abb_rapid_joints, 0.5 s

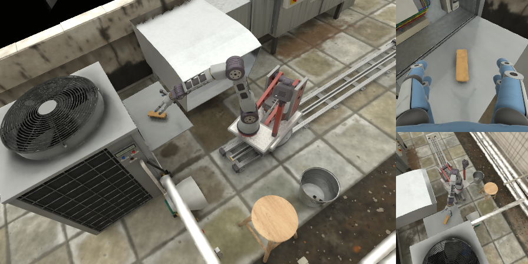R joints 49 8 111 144 -17 -46, 668 -500 821, 34 -66 -67, -88 -47 1, 126, tips 18 -74 147, 18 74 147, -18 74 147, -18 -74 147. Torso joints 43. Base. Camera 1162 576 2033, -33 -47 -82, -68 72 -14
MoveAbsJ [48.7,7.9,111.0,143.6,-17.4,-46.5], vmax, fine, tool0;
g_MoveTo 126.1;
Set_thumb [18.0,-74.5,146.9];
Set_index [18.4,74.5,146.9];
Set_middle [-18.4,74.2,146.6];
Set_ring [-18.4,-73.9,146.9];
Set_torso [42.6];
Set_base [0.0,0.0,0.0];

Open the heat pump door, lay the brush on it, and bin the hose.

Stop;
